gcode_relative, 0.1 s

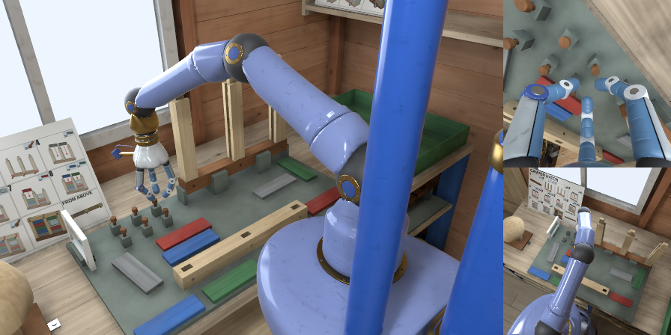R 622 132 876, -7 2 -100, 24 -97 -4, 24, tips 0 -20 147, 17 10 146, -17 10 146. Base. Camera -272 500 1519, 67 -52 -53, -63 -78 -3

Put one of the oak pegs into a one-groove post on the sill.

G91 G1 X4.9 Y1.2 Z-1.7 A0.0 B0.0 C-1.4 S24.4
